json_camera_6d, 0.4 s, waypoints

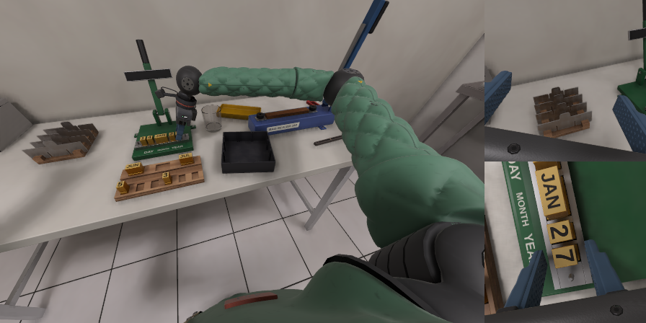R -253 -112 645, -40 73 55, -29 -67 68, 42. L -656 -103 271, -4 -56 83, 95 23 20, 110. Base. Camera 428, 0 -71 -70
{"right": {"position": [-0.253, -0.112, 0.645], "rotation": [-0.870, -0.115, -0.479, -0.286, -0.672, 0.683], "gripper": 0.042}, "left": {"position": [-0.656, -0.103, 0.271], "rotation": [0.302, -0.796, -0.524, 0.952, 0.227, 0.204], "gripper": 0.110}, "base": [0.000, 0.000, 0.000]}

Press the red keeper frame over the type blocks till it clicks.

{"right": {"position": [-0.253, -0.127, 0.632], "rotation": [-0.867, -0.120, -0.483, -0.286, -0.675, 0.681], "gripper": 0.042}, "left": {"position": [-0.656, -0.102, 0.270], "rotation": [0.303, -0.796, -0.524, 0.952, 0.228, 0.204], "gripper": 0.110}, "base": [0.000, 0.000, 0.000]}
